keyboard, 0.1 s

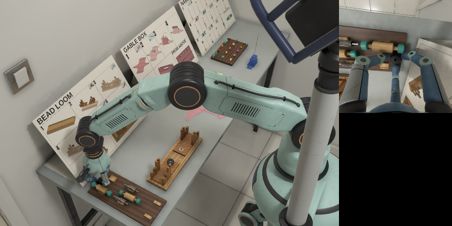R -246 1042 716, 1 100 1, -57 0 82, 31, tips 0 -24 146, 20 12 147, -20 12 147. Base. Camera 1070, 0 71 71, 100 0 0

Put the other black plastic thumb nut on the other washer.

> f1
